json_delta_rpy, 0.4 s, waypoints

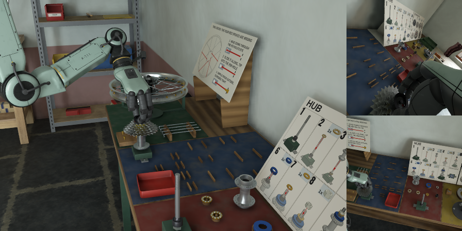R 465 87 150, 1 -1 -100, 37 -93 1, 34, tips 20 27 149, 31 80 150, 8 79 150, -13 51 67. Base. Camera 402 -979 586, 15 91 -38, 99 -16 -1

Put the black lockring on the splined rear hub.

{"arm": {"position": {"x": 0.6, "y": 0.0, "z": -0.1}, "rotation": {"roll": 0.0, "pitch": 0.4, "yaw": 4.7}, "thumb": {"thumb_x": -1.1, "thumb_y": -0.5, "thumb_z": 0.2}, "index": {"index_x": -0.1, "index_y": 1.0, "index_z": 0.0}, "middle": {"middle_x": 0.0, "middle_y": 1.0, "middle_z": 0.0}, "ring": {"ring_x": 0.0, "ring_y": -0.8, "ring_z": 0.5}}}
